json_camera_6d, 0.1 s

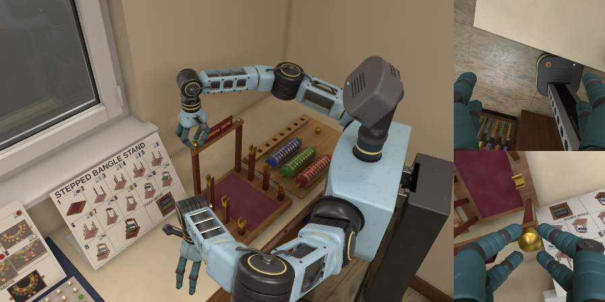R -108 -33 1308, 0 75 67, -87 33 -36, 15, tips 19 -15 131, 19 16 131, -19 16 131, -19 -15 131. L -75 301 1043, 0 75 67, 43 -60 67, 112, tips 19 66 131, 19 -66 131, -19 -66 131, -19 66 131. Base. Camera 1174, 0 -75 -66
{"right": {"position": [-0.108, -0.033, 1.308], "rotation": [0.491, 0.578, -0.652, -0.871, 0.330, -0.364], "gripper": 0.015, "thumb": [0.019, -0.015, 0.131], "index": [0.019, 0.016, 0.131], "middle": [-0.019, 0.016, 0.131], "ring": [-0.019, -0.015, 0.131]}, "left": {"position": [-0.075, 0.301, 1.043], "rotation": [-0.903, -0.284, 0.324, 0.430, -0.602, 0.673], "gripper": 0.112, "thumb": [0.019, 0.066, 0.131], "index": [0.019, -0.066, 0.131], "middle": [-0.019, -0.066, 0.131], "ring": [-0.019, 0.066, 0.131]}, "base": [0.000, 0.000, 0.000]}

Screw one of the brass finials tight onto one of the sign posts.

{"right": {"position": [-0.108, -0.043, 1.299], "rotation": [0.712, 0.465, -0.526, -0.702, 0.478, -0.528], "gripper": 0.014, "thumb": [0.019, -0.015, 0.132], "index": [0.019, 0.016, 0.131], "middle": [-0.019, 0.016, 0.131], "ring": [-0.019, -0.015, 0.131]}, "left": {"position": [-0.075, 0.301, 1.043], "rotation": [-0.903, -0.285, 0.323, 0.431, -0.601, 0.673], "gripper": 0.112, "thumb": [0.019, 0.066, 0.131], "index": [0.019, -0.066, 0.131], "middle": [-0.019, -0.066, 0.131], "ring": [-0.019, 0.066, 0.131]}, "base": [0.000, 0.000, 0.000]}
